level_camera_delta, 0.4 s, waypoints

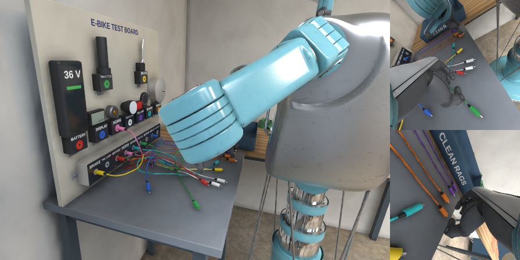R 188 390 901, 33 94 -9, 27 0 96, 17, tips 17 24 106, 17 67 108, 6 43 74. L 34 341 641, 13 97 -18, -5 -18 -98, 11, tips 18 -28 107, 17 -66 108, 6 -43 74. Base. Camera 429, 1 30 95, 100 -4 0

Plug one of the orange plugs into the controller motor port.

R499504502500500499494t501506499i501495498m500500500 L500500500500500500501t500500500i500500499m500500499 B500500500
